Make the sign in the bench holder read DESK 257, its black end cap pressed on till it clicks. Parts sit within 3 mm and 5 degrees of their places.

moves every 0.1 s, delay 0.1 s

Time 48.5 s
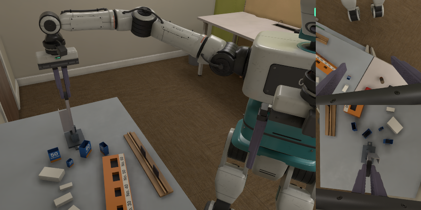C533 R416618442500600500411499454012e487555466 L565591328500600500590500457128e639536328

hold
hold
hold
R500502500
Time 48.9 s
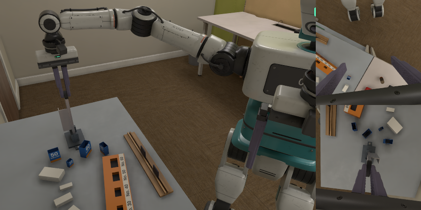C533 R416618442500600500411500454012e487554466 L565591328500600500590500457128e639536328

R500504500
R500506500
R500506500
R500505500
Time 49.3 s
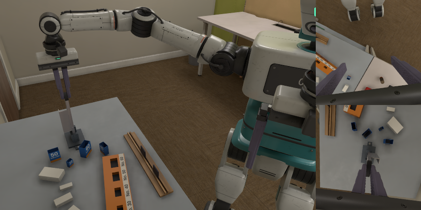C533 R416620442500600500411500454012e487555466 L565591328500600500590500457128e639536328

R500504500
hold
R500502500500499500518
hold
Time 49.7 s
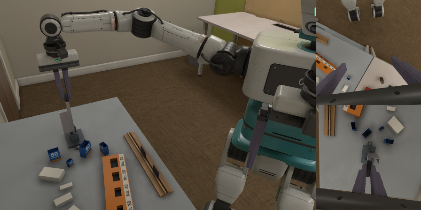C533 R416620442500600500412499453012e487556467 L565591328500600500590500457128e639536328

hold
hold
hold
R500494500
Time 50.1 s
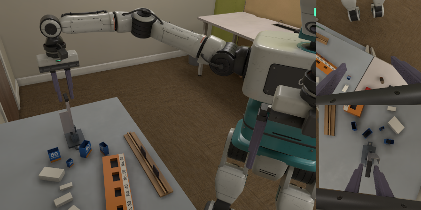C533 R416621442500600500412500453030e487556467 L565591328500600500590500457128e639536328

R501488501
R506479505e505489504
R512474510500500500520e510485512
R519478515e516482521
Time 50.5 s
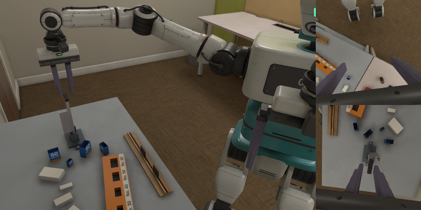C533 R418613445499600500412499453030e490552469 L565591328500600500590500457128e639536328

R525487519e522479526
R528491522e525480527
R529491523e527483527
R527492522e525487523
